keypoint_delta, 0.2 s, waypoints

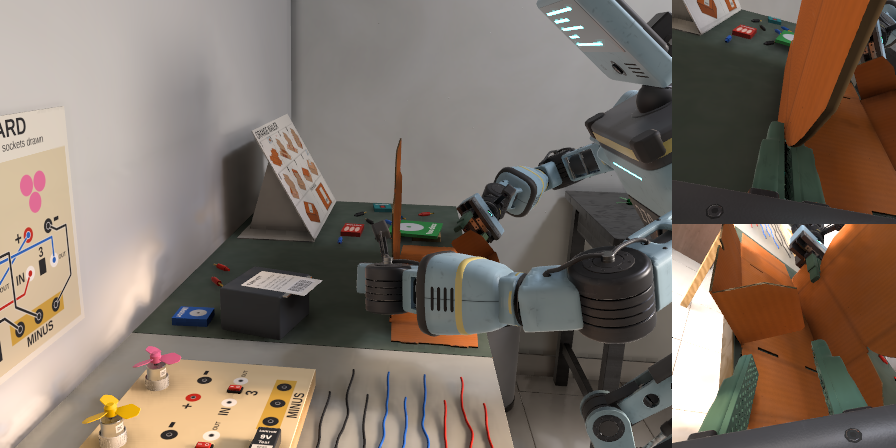R 295 397 1351, -49 20 -85, -60 -79 16, 45. L 110 389 1094, 13 22 97, 99 0 -13, 3. Base. Camera 1232, 0 26 96, 100 -1 0

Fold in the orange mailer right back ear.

R424467532494473491477500521 L501502502494500500503500499 B500500500
